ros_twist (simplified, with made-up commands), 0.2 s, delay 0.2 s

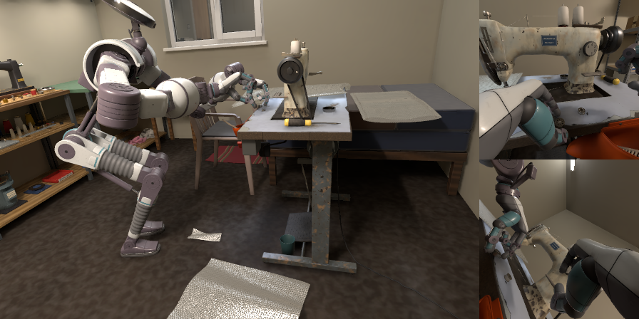R 700 -233 868, 86 -7 -51, 48 43 76, 13, tips 24 35 134, 26 82 135, 9 55 93. L 745 -63 778, 1 -57 -82, -95 26 -19, 18, tips 22 -31 153, 23 -85 154, 9 -54 93. Base. Camera 522 -1602 1132, 6 92 -39, 99 -10 -8

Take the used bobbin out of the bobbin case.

right_twist: {linear: {x: 0.000, y: 0.000, z: 0.000}, angular: {x: 0.00, y: 0.00, z: 0.00}}
right_gripper: {position: 0.013}
right_thumb: {thumb_x: 0.000, thumb_y: 0.000, thumb_z: 0.000}
right_index: {index_x: 0.000, index_y: 0.000, index_z: 0.000}
right_middle: {middle_x: 0.000, middle_y: 0.000, middle_z: 0.000}
left_twist: {linear: {x: 0.001, y: -0.005, z: 0.005}, angular: {x: 0.41, y: -0.12, z: 0.05}}
left_gripper: {position: 0.018}
left_thumb: {thumb_x: 0.000, thumb_y: 0.000, thumb_z: 0.000}
left_index: {index_x: 0.000, index_y: 0.000, index_z: 0.000}
left_middle: {middle_x: 0.000, middle_y: 0.000, middle_z: 0.000}
cmd_vel: {linear: {x: 0.000, y: 0.000}, angular: {z: 0.00}}
